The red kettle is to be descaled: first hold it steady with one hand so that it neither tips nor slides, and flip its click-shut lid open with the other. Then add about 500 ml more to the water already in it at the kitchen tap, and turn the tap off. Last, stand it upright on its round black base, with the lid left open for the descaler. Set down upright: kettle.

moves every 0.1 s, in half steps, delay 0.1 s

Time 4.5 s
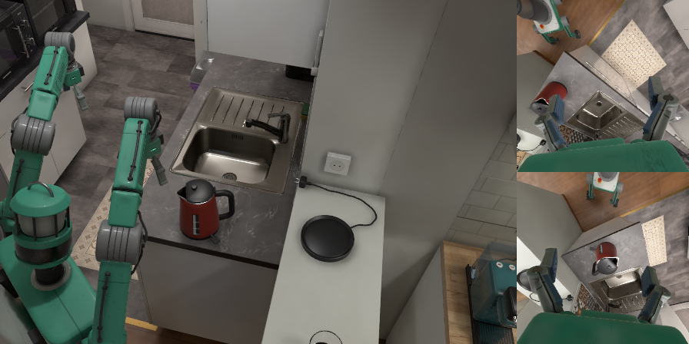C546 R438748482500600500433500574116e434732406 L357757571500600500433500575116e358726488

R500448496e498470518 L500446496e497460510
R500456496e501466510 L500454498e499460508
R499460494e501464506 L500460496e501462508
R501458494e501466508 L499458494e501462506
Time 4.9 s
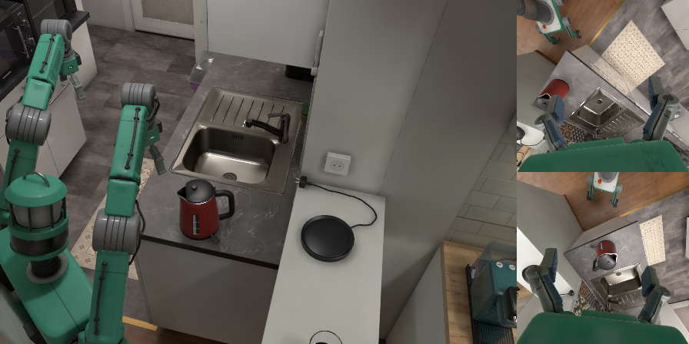C546 R438738483500600500433500574116e434724407 L357747571500600500433500575116e357717489

R499456494e501466510 L499456494e501462508
R500458496e501464510 L500454496e501462508
R500460496e499464508 L500456496e501462508
R499464494e500460502 L502464496e503462506
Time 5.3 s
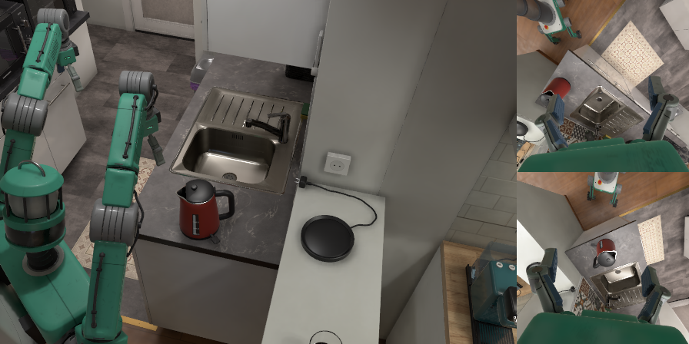C546 R438729483500600500433500574116e434715407 L357738571500600500433500575116e357708489

R499478494e504466498 L502476496e504470504
hold
L500496496
hold
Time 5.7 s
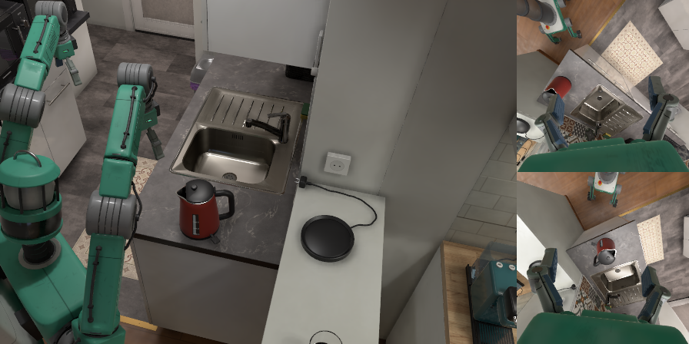C546 R438724482500600500433500574116e434707406 L357733571500600500433500575116e358701488

hold
hold
R508506497502498500500 L507502491502502498500
R518518502506494497460 L519510486502504498460
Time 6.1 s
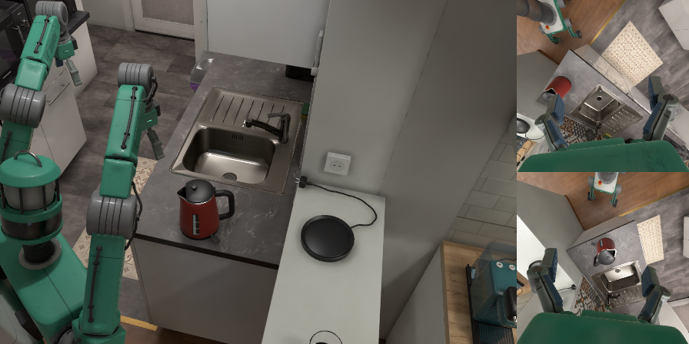C546 R438725483500600500433500574116e434708406 L357733571500600500433500575116e358702488

R535536508510490497460 L538522476504506496460
R550550515512486497460 L555532470505508491460
R561560519513484494500 L568540462505512489500
R565566523517482494460 L574546460505514487460e530506458
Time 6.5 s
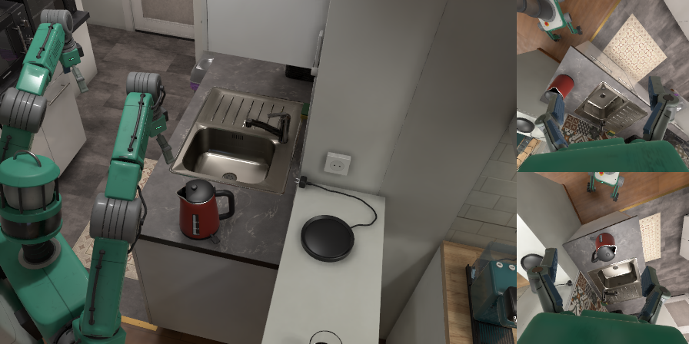C546 R444732486502600505428498569111e439706402 L364739567504600502437501577114e361701482

R565572525517480494460 L574550461507514487460
R567574527517480494471 L574550461507512487469
R570574528519480494500 L576552459507514487500
R570574528519478492500 L578554459507514487500
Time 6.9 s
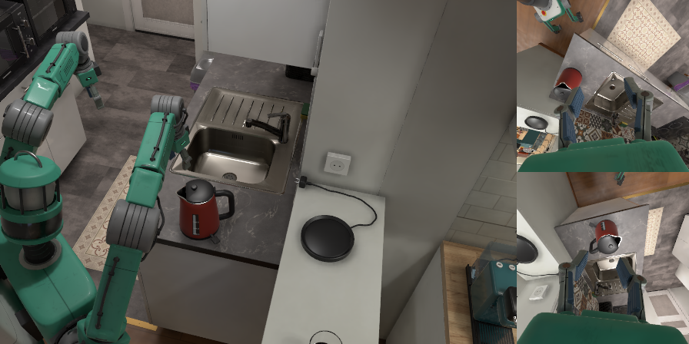C546 R459749492504598517419493558046e449707398 L381750559513599505445503584053e367703471

R568574529519478492500 L578554459505514487500e497498474
R568574529519480494500 L576552459505514487500e474486485
R565572527519480494500 L572548462504514485500e465482496
R563570525517480492500 L572548462506514485500e468484504
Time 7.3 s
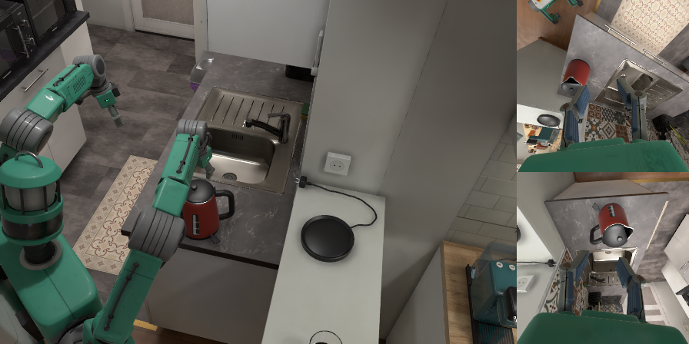C546 R474765499505595531410490543046e461711397 L398763551522597507455504589045e367702464

R565570527517480492500e565548509 L572548462507512487500e475490509
R566574529519480494500 L572548462507512487500e478492519
R564578529519480494500 L578552459506514485500e491496523
R555580528519478494500 L582554459506516485500e497500530
